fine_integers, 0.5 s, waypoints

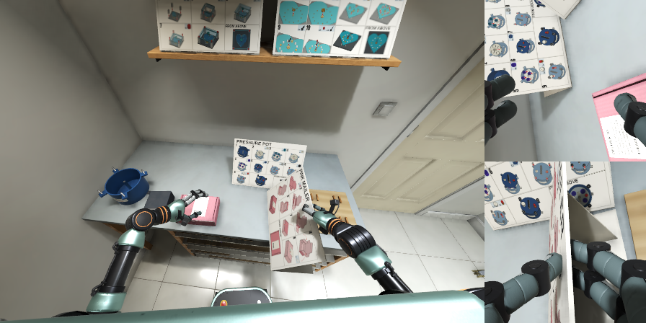R 433 -304 1045, 77 14 -63, -11 -93 -34, 0, tips 0 -9 144, 12 7 146, -12 4 145. L 470 158 1045, 51 -66 -56, -49 31 -81, 80, tips 0 49 145, 12 -48 147, -12 -48 147. Base. Head -3 48. Camera 131 -5 1691, 67 -3 -74, -5 -100 0
43312,-30390,104481,-25882,3526,-11914,0,0,-874,14399,1152,659,14598,-1151,387,14505,46958,15787,104499,-10780,23656,-13513,8020,0,4916,14547,1152,-4816,14700,-1151,-4812,14676,0,0,0,-514,8386

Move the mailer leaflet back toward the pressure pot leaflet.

43414,-28393,105481,-25885,3501,-11924,0,0,1568,12921,1151,-1432,13516,-1151,-1395,13511,46958,15787,104499,-10773,23631,-13548,8064,0,4946,14546,1151,-4853,14699,-1151,-4849,14675,-30,70,1,-505,8385
